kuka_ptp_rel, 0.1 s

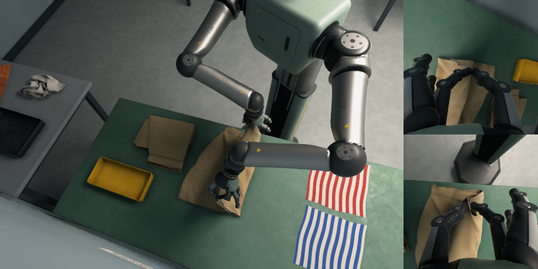R joints 76 -6 -111 105 -77 -5 74, 241 47 151, -20 -12 -97, -60 80 3, 0, tips 0 -11 146, 23 78 145, 0 6 148, -23 77 145. L joints 86 41 -104 101 -60 -30 -85, 615 212 229, 44 3 -90, 58 -77 26, 0, tips 0 10 145, 23 -78 145, 0 -6 146, -23 -78 145. Torso joints 913. Base. Camera 771 444 1280, -24 -41 -88, -75 65 -10

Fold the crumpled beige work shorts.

R: PTP_REL {A1 -0.15, A2 -0.58, A3 -0.01, A4 -0.49, A5 -0.03, A6 0.05, A7 -0.09}
L: PTP_REL {A1 0.05, A2 0.60, A3 -0.03, A4 0.36, A5 -0.19, A6 -0.04, A7 0.01}
SET_base({forward 1.9, left -2.5, turn_left -0.25})
